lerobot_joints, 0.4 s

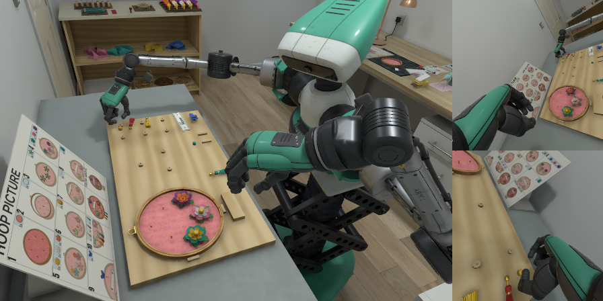R joints 99 38 -72 48 101 -68 -40, 719 -274 881, 0 1 -100, 70 71 1, 13, tips 17 27 106, 18 67 108, 7 44 74, -10 40 66, -21 40 59. L joints 88 88 -25 99 117 -88 -15, 440 382 1157, 20 -16 -97, -77 59 -26, 12, tips 15 -33 125, 21 -60 125, 4 -60 126, -12 -61 122, -28 -63 109. Torso joints 149. Base. Camera 583 724 1504, -21 -76 -61, -97 22 6
{"right_j1.pos": 98.9, "right_j2.pos": 38.4, "right_j3.pos": -72.4, "right_j4.pos": 48.3, "right_j5.pos": 101.0, "right_j6.pos": -67.6, "right_j7.pos": -40.0, "right_grip.pos": 14, "right_thumb_x.pos": 17.3, "right_thumb_y.pos": 27.0, "right_thumb_z.pos": 106.5, "right_index_x.pos": 17.7, "right_index_y.pos": 67.0, "right_index_z.pos": 108.0, "right_middle_x.pos": 6.5, "right_middle_y.pos": 43.6, "right_middle_z.pos": 74.4, "right_ring_x.pos": -9.7, "right_ring_y.pos": 39.6, "right_ring_z.pos": 65.7, "right_little_x.pos": -21.2, "right_little_y.pos": 39.6, "right_little_z.pos": 58.9, "left_j1.pos": 87.9, "left_j2.pos": 88.3, "left_j3.pos": -25.4, "left_j4.pos": 98.8, "left_j5.pos": 117.4, "left_j6.pos": -87.9, "left_j7.pos": -15.3, "left_grip.pos": 12, "left_thumb_x.pos": 14.7, "left_thumb_y.pos": -33.3, "left_thumb_z.pos": 124.7, "left_index_x.pos": 21.0, "left_index_y.pos": -60.1, "left_index_z.pos": 125.3, "left_middle_x.pos": 4.1, "left_middle_y.pos": -60.3, "left_middle_z.pos": 125.6, "left_ring_x.pos": -12.5, "left_ring_y.pos": -61.1, "left_ring_z.pos": 121.8, "left_little_x.pos": -27.5, "left_little_y.pos": -63.0, "left_little_z.pos": 109.3, "t1.pos": 148.6, "forward.pos": 0.0, "left.pos": 0.0, "turn_left.pos": 0.0}

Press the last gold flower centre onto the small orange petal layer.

{"right_j1.pos": 98.4, "right_j2.pos": 36.9, "right_j3.pos": -71.8, "right_j4.pos": 43.7, "right_j5.pos": 101.1, "right_j6.pos": -67.7, "right_j7.pos": -43.6, "right_grip.pos": 14, "right_thumb_x.pos": 17.3, "right_thumb_y.pos": 26.6, "right_thumb_z.pos": 106.3, "right_index_x.pos": 17.6, "right_index_y.pos": 67.1, "right_index_z.pos": 107.9, "right_middle_x.pos": 6.5, "right_middle_y.pos": 43.7, "right_middle_z.pos": 73.7, "right_ring_x.pos": -10.3, "right_ring_y.pos": 39.7, "right_ring_z.pos": 65.1, "right_little_x.pos": -21.9, "right_little_y.pos": 39.7, "right_little_z.pos": 58.5, "left_j1.pos": 87.9, "left_j2.pos": 88.3, "left_j3.pos": -25.4, "left_j4.pos": 98.8, "left_j5.pos": 117.5, "left_j6.pos": -87.9, "left_j7.pos": -15.3, "left_grip.pos": 13, "left_thumb_x.pos": 14.6, "left_thumb_y.pos": -32.9, "left_thumb_z.pos": 124.6, "left_index_x.pos": 21.0, "left_index_y.pos": -60.1, "left_index_z.pos": 125.6, "left_middle_x.pos": 4.1, "left_middle_y.pos": -60.5, "left_middle_z.pos": 125.7, "left_ring_x.pos": -12.5, "left_ring_y.pos": -60.8, "left_ring_z.pos": 121.8, "left_little_x.pos": -27.3, "left_little_y.pos": -63.4, "left_little_z.pos": 109.3, "t1.pos": 148.6, "forward.pos": -0.1, "left.pos": -0.1, "turn_left.pos": 0.0}
